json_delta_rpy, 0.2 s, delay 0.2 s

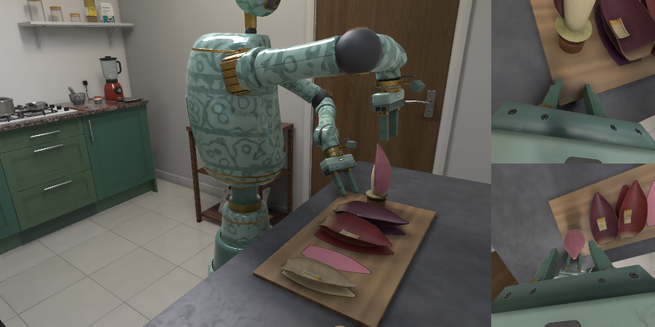R 450 -161 248, 10 -7 -99, -58 -82 0, 57. L 365 -71 27, 34 -55 -76, -85 -53 0, 40. Base. Camera 177 -1156 512, -14 93 -34, 99 13 -4

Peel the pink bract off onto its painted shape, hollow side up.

{"right": {"position": {"x": -2.4, "y": 2.6, "z": -19.4}, "rotation": {"roll": -0.4, "pitch": -0.4, "yaw": -0.1}}}
